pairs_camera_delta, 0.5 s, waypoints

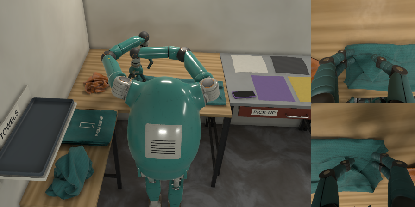R -125 -125 2026, 0 78 62, -99 -9 12, 40, tips 0 -29 146, 12 28 147, -12 28 147. L -79 -263 2185, -1 77 64, 98 13 -14, 40, tips 0 29 145, 12 -28 146, -12 -28 146. Base. Camera 2074, 0 -78 -63

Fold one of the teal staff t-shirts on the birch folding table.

R: position x=+0 y=+0 z=+0 rotation rx=+0.0 ry=+0.0 rz=+0.0 grip=+1 thumb thumb_x=+0 thumb_y=+0 thumb_z=+0 index index_x=+0 index_y=+0 index_z=+0 middle middle_x=+0 middle_y=+0 middle_z=+0 | L: position x=+1 y=+0 z=+0 rotation rx=+0.0 ry=+0.0 rz=+0.0 grip=+1 thumb thumb_x=+0 thumb_y=+0 thumb_z=+0 index index_x=+0 index_y=+0 index_z=+0 middle middle_x=+0 middle_y=+0 middle_z=+0 | base forward=-9 left=+19 turn_left=+0.2
